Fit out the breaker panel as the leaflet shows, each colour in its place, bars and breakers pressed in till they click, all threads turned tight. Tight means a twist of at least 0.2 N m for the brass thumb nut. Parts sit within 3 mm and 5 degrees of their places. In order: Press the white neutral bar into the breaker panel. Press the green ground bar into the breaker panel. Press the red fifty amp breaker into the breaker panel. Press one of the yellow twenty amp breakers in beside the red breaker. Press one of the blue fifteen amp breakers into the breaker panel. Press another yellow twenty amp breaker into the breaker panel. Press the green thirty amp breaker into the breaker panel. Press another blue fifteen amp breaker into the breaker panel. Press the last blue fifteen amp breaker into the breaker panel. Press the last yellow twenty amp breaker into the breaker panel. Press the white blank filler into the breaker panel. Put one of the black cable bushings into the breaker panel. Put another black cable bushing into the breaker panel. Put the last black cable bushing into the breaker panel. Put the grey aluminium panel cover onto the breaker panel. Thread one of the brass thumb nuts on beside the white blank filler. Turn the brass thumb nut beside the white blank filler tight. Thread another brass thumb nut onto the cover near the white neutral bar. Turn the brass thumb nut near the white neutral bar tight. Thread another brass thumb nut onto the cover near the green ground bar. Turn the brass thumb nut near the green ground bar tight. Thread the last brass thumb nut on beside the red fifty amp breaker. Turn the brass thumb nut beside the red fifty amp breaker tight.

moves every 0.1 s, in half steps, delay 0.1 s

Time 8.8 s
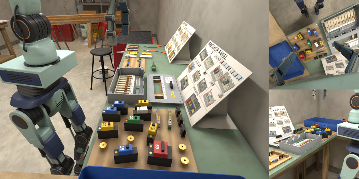C531 R491533390501600500519500598138e411441418

hold
hold
R500500500
hold
R504506499500504500460
R516522498500518500460
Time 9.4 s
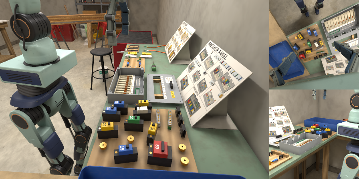C531 R492534390501600500520500598137e412441418

R533544498500534500460
R549568496500550500460
R561584495500562500460
R568592495500568500460
R566590496499568498460
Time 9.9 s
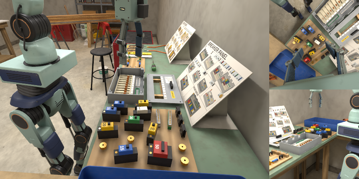C531 R505552389500600501563500577073e430446415

R565590494499568498460
R565590494499568498465
R566590496499568498500
R565590497499566498500
R561588495499562498500
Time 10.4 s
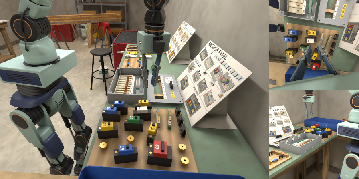C531 R522577387499600501597501525023e455460414

R554582495498554497500
R536566498498536497500
R517544500499518498500
R506524501500508497500
R502512499
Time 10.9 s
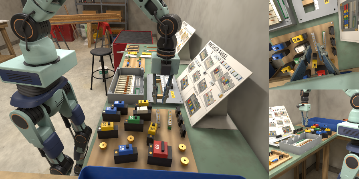C531 R531593387499600500600501495023e466471415

hold
hold
R501500502
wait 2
R500524500
R500548500
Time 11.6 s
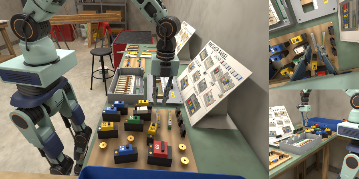C531 R531595387500600500600500495023e467472415

R500560500
R502556499500498497500
R499552498
R499544498
R501526502
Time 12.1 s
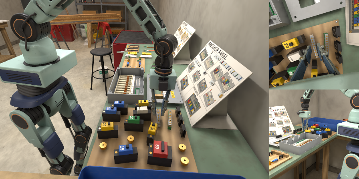C531 R531609386501600500600499496023e472479413

hold
hold
R500498500500500500477
hold
hold
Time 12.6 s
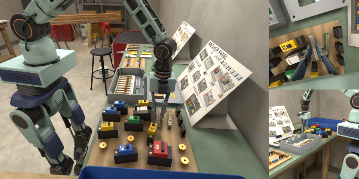C531 R531610387501600500600499496012e473479412

hold
hold
hold
hold
hold
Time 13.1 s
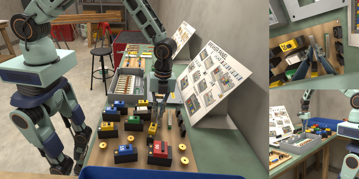C531 R531610387501600500600499496010e473479412

R500472500
R499444506
R491428529
R484430556
R478444585
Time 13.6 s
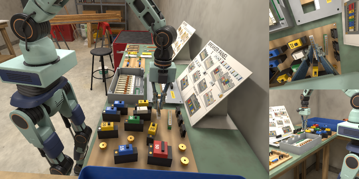C531 R529597393502600500600498496010e466470417

R472464605
R470484614
R469494617
R470498614
R471496616
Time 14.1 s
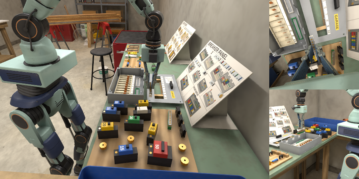C531 R522592423501600500600499496010e457462433

R469496617
R469496620
R469498617
R470500614
R471508613
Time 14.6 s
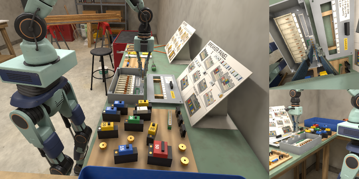C531 R513591454501600500600499496010e450460447

R472518605
R480530574
R489538543
R496530518
R500516503
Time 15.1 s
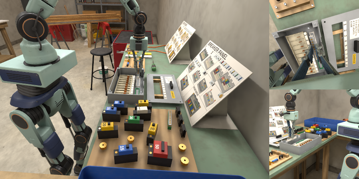C531 R509599472501600500600499496010e450465457

R499506498
hold
R500500500
hold
R500502500
R503516500500502500500
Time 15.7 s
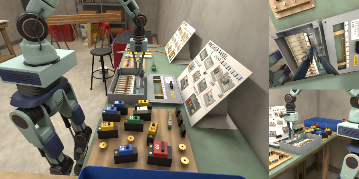C531 R509600472501600501600499496010e451465456

R503530500
R501536502
R501534502
R500532500
R500528500
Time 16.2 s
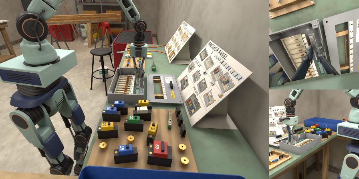C531 R509608472500600500600500495010e455470459

R500524500
R500522500
R500522500
R500528500
R500530500
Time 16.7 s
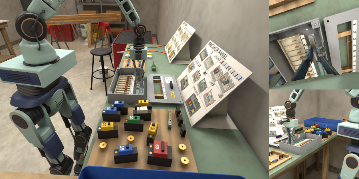C531 R509611472501600500600499495010e457472459

hold
hold
R500514500
R500500500
R500496500
hold
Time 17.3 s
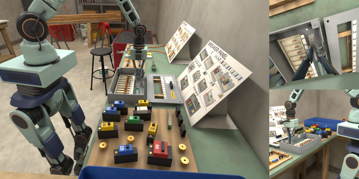C531 R509611472501600501600499495010e456471459

hold
R500496500500500500510
R500496500500500500507
hold
hold
R500488500
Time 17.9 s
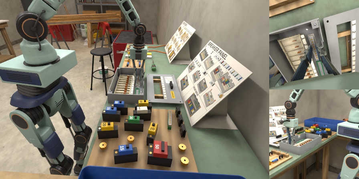C531 R509610472501600501600499495018e456471459

R500462500
R502436493
R507422480
R518428454500502503505
R529450424500504503500
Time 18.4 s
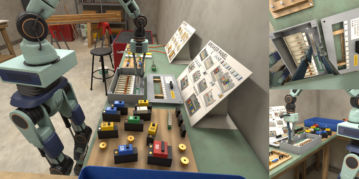C531 R510596469501600501600499495018e450463454

R538474403500504500500
R542492392500504500500
R542504392500504500500
R544510391500504500500
R542510392500504500500
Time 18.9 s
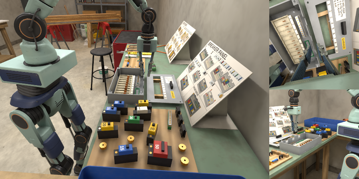C531 R521592442501600501600500491023e457463441

R540512392497506500500
R541510390
R542510392500504500500
R543510389500504500500
R543512389499504498500
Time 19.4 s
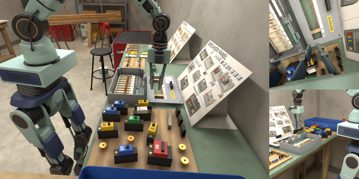C531 R532594412500600501599500487023e467471427

R540512396499504498500
R540514399499504498500
R534520411499504498500
R523526441
R513524471499502498500
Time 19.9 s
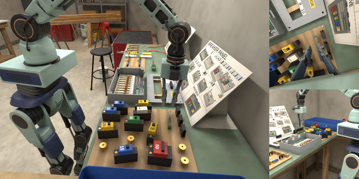C531 R542599385500600500599500483023e475482414

R505518489
R500510500
hold
hold
hold
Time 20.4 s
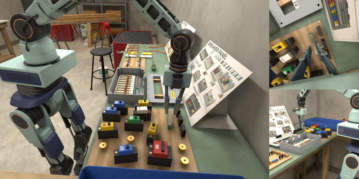C531 R543602383501600500598499483023e476484413

R500516500
R502532499
R502540499
R500534500
R500520500502500499500
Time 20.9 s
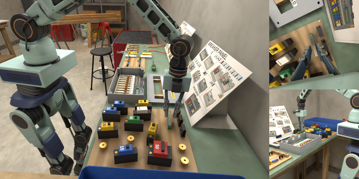C531 R543609383501600500598499483023e478488412

hold
R500500500
R498500501500500500477
R500500500
hold
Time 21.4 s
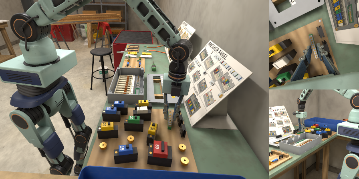C531 R543610383501600501598499483017e478488412

R500500500
hold
hold
hold
hold
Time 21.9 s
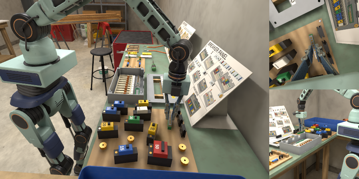C531 R543610383501600501598499483011e478488412

R496476505
R491452514
R474440539500498500500
R457444564500496500500
R445454585498494501500
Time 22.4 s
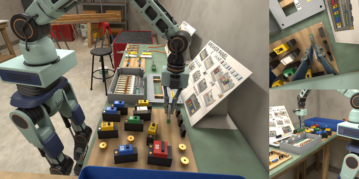C531 R539601389502600501599498484010e472477417

R439464592500494503500
R437470596501494502500
R437472593501494502500
R437474596501492502500
R438476595501494502500
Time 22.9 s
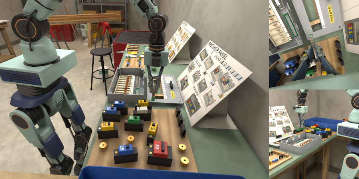C531 R523592414502600500599498489010e457462431

R437488593501494502500
R439506589501494502500
R454536569501496502500
R472560546501496502500
R487566522501498502500
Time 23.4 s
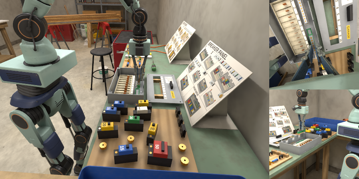C531 R508594436501600500600499494010e451459439

R495556506
R500534500
R500516497
R500504500
hold
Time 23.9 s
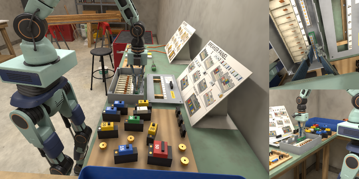C531 R507605438501600501600499495010e456463440

hold
hold
R502512499
R504522499
R503526500
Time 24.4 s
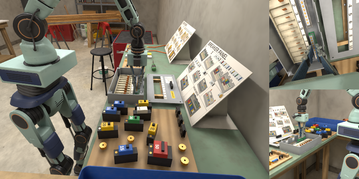C531 R508607438501600501600499495010e458465440

R501522502
R500522500
R502522499
R500524500
R500530500
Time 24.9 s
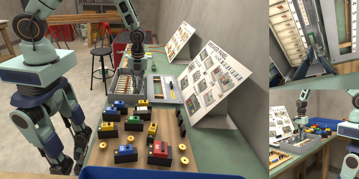C531 R508611438501600501600499495010e461467441

R500532500
hold
hold
R500514500
R500500500
R500498500
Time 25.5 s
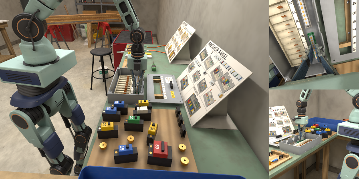C531 R508611438501600501600499495010e460467440

R500496500
hold
hold
R500496500500500500510
R500496500500500500507
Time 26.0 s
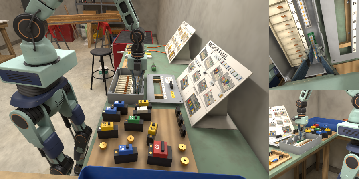C531 R508611438501600501600499495011e460467440

hold
hold
R500488500
R500462500e480478493
R500436497e462464488
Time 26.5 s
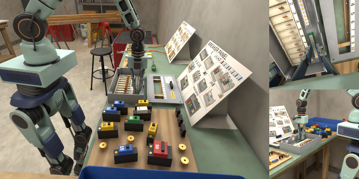C531 R508607438501600501600499495018e458464440

R501416492
R504416472498500501540
R510426443
R516452414501502502500
R521474393501504502500
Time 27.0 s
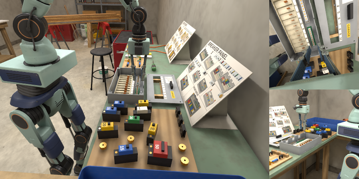C531 R510587426501600501600499495040e448455433

R522490385
R522500385500502500500
R522504385500502500500
R522504385
R522502385497504500500
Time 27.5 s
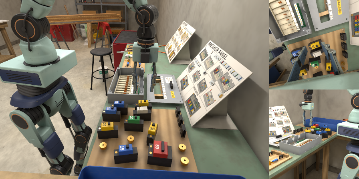C531 R516586395501600501600500493058e454459420

R522502385
R520504386
R522504385500502500500
R522504385500504500500
R522504385499504498500
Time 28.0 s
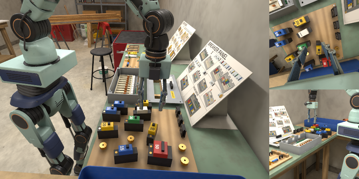C531 R521587363500600501599500490058e462468404

R520504389
R521508393499502498500
R518514410
R513522436499502498500
R507522465
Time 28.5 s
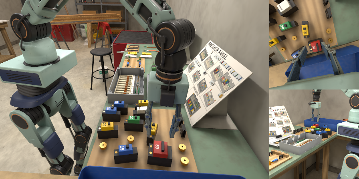C531 R526590338501600501599500488058e467481389

R503518488
R502510499
hold
hold
hold
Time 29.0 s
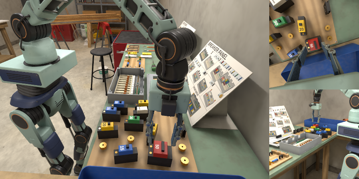C531 R526593336501600501599499487058e468483388

R500520500
R500538500
R500546500
R501540502
R500526503
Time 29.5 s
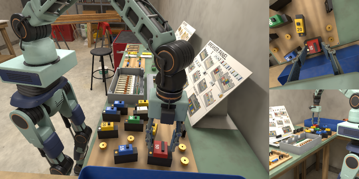C531 R526601336501600501599499487058e470487387

R500508500
hold
R500500500500500500475
R500500500
hold
hold
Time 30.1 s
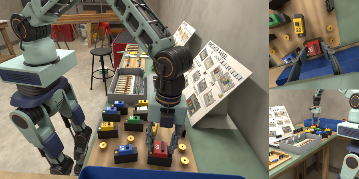C531 R527602336501600501599499487045e470488387

hold
hold
hold
hold
hold
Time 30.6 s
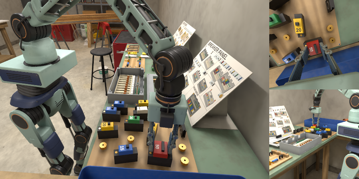C531 R526602336501600501599499488043e470488387

hold
R500472500
R500442503
R496418515
R490414537
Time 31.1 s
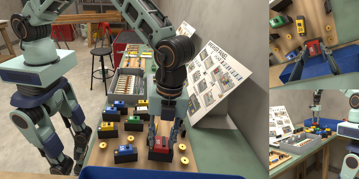C531 R526592338501600501599499487043e467481389

R484430566
R475452595498498501500
R470476611
R468490615501498502500
R469498617
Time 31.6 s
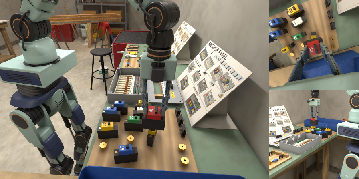C531 R520581363502600499599498489043e458464406

R469498617
R469498620501498502500
R469500617
R469500617501498502500
R469498620503498500500
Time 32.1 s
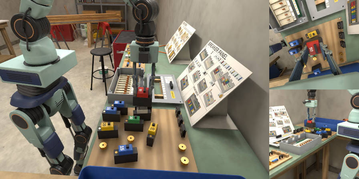C531 R511581394501600500600499490043e449455421

R469498620503498500500
R469500617501498502500
R469500617
R469498617501498502500
R468498618
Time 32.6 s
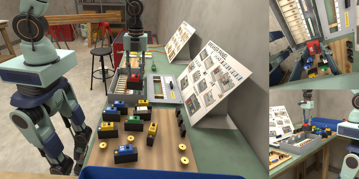C531 R503581427501600500600499492043e440450432

R471500616500498500500
R469500617
R469498620503498500500
R469502617503498500500
R469506617
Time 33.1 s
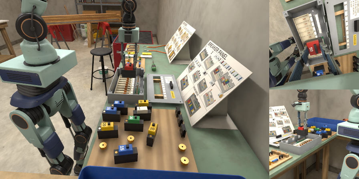C531 R495582459501600501600499493043e434450443

R472520607500498500500
R476536592
R485548561
R492550530503498500500
R497536510
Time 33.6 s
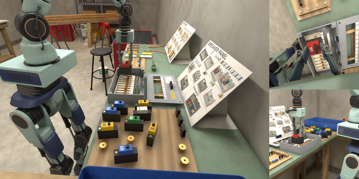C531 R489592479500600500600500495043e437455455

R498516501
R499502498
hold
hold
hold
R501512504
